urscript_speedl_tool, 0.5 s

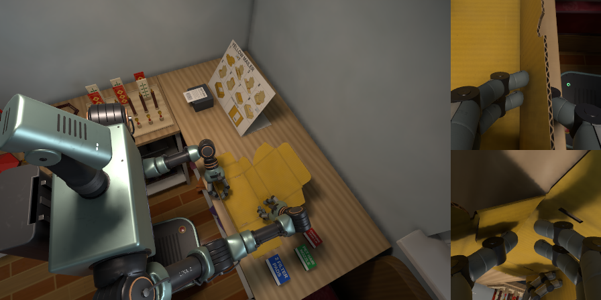R 211 1045 325, -34 83 45, -50 25 -83, 15, tips 0 -17 145, 12 16 147, -12 16 147. L 22 1056 374, 27 74 -61, -92 1 -40, 0, tips 0 8 144, 12 -4 144, -12 -8 145. Base. Camera 1082, 3 86 50, 100 -4 0

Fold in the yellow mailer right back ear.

speedl(in_tool([0.000, 0.000, 0.000, 0.00, 0.00, 0.01]), a=5) # right
rq_move(222) # right
set_thumb([0.000, 0.000, 0.000]) # right
set_index([0.000, 0.000, 0.000]) # right
set_middle([0.000, 0.000, 0.000]) # right
speedl(in_tool([0.000, 0.000, 0.000, 0.00, 0.00, 0.00]), a=5) # left
rq_move(255) # left
set_thumb([0.000, 0.000, 0.000]) # left
set_index([0.000, 0.000, 0.000]) # left
set_middle([0.000, 0.000, 0.000]) # left
set_base([0.000, 0.000, 0.000])
